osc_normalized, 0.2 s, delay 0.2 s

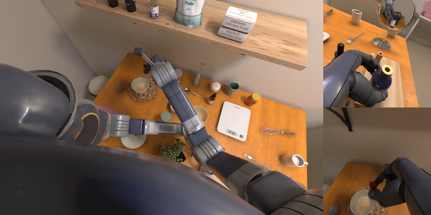R 460 253 284, 4 63 -78, 100 -6 0, 0, tips 15 37 124, 16 59 125, 7 44 65, -10 42 57, -22 41 52. L 169 -204 75, -73 -39 -56, -48 88 0, 37, tips 15 -18 124, 25 -70 125, 6 -71 125, -10 -43 56, -22 -42 50. Base. Head 22 66. Camera 88 23 783, 38 15 -91, 38 -93 0

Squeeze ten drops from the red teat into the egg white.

[0.000, 0.000, 0.000, 0.000, 0.000, 0.000, 1.00, 0.000, 0.000, 0.000, 0.000, 0.000, 0.000, 0.000, 0.000, 0.008, 0.000, 0.000, 0.000, 0.000, 0.000, 0.000, 0.015, 0.005, 0.000, 0.000, 0.000, 0.000, 0.54, 0.000, 0.000, 0.000, 0.000, 0.000, 0.000, 0.000, 0.000, 0.000, 0.000, 0.000, 0.000, 0.000, 0.000, 0.000, -0.007, 0.000, -0.004, 0.000, 0.000]
